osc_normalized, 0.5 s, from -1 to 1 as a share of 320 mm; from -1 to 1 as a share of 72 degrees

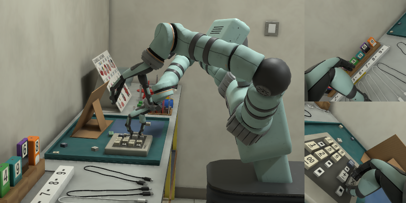R 494 -253 54, 2 0 -100, 100 -6 2, 21, tips 12 22 104, 18 55 105, 3 56 105. L 439 349 316, 0 0 -100, -100 0 0, 81, tips 13 10 103, 18 -89 104, 3 -90 105. Base. Camera 278 1694 616, 8 -97 -22, -100 -9 3

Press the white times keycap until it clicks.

[0.001, 0.000, 0.035, -0.003, -0.034, 0.000, 0.34, 0.002, -0.008, 0.000, 0.000, 0.004, 0.000, 0.000, 0.003, 0.000, 0.000, 0.000, 0.000, 0.000, 0.000, 0.000, -1.00, 0.000, 0.000, 0.000, 0.000, 0.000, 0.000, 0.000, 0.000, 0.000, 0.000, 0.000, 0.000]
